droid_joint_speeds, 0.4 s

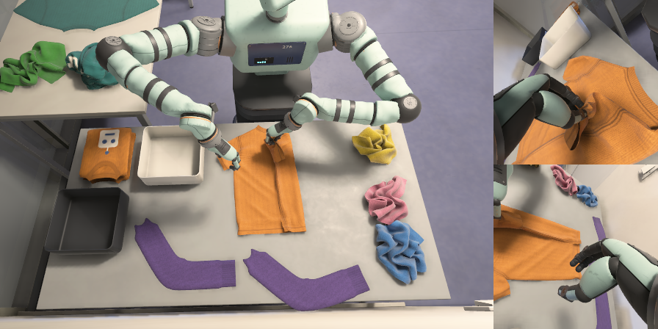R joints 118 79 -96 114 126 -62 17, 493 -173 974, -10 -14 -99, 56 81 -17, 36, tips 12 15 104, 18 64 105, 3 64 106. L joints 81 49 -76 133 73 -65 51, 349 -9 831, 0 0 -100, -26 97 0, 0, tips 14 -35 103, 17 -48 105, 3 -47 104. Torso joints 166. Base. Camera 897 -98 1797, -42 -2 -91, 3 100 -3

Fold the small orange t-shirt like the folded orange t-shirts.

[0.00, 0.00, 0.00, 0.00, 0.00, 0.00, 0.00, 0.55, 0.000, 0.000, 0.000, 0.000, 0.000, 0.000, 0.000, 0.000, 0.000, 0.07, 0.20, 0.06, 0.12, 0.17, 0.04, -0.07, 1.00, 0.000, 0.000, 0.000, 0.000, 0.000, 0.000, 0.000, 0.000, 0.000, 0.000, 0.000, 0.000, 0.000]
